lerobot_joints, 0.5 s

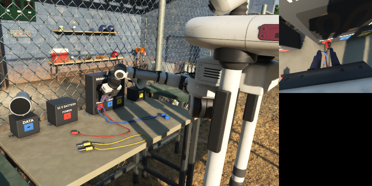R joints 56 88 -83 103 65 -74 47, 863 -39 107, 56 1 -83, 3 -100 0, 27. Torso joints 571. Base. Camera -82 725 500, 64 -72 -28, -74 -67 4
{"j1.pos": 56.1, "j2.pos": 88.2, "j3.pos": -82.8, "j4.pos": 103.4, "j5.pos": 65.3, "j6.pos": -73.8, "j7.pos": 47.3, "grip.pos": 24, "t1.pos": 571.3, "forward.pos": 0.0, "left.pos": 0.0, "turn_left.pos": 0.0}

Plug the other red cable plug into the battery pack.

{"j1.pos": 46.5, "j2.pos": 89.2, "j3.pos": -81.5, "j4.pos": 104.2, "j5.pos": 77.2, "j6.pos": -76.7, "j7.pos": 32.7, "grip.pos": 24, "t1.pos": 573.3, "forward.pos": 0.1, "left.pos": 0.0, "turn_left.pos": 0.0}
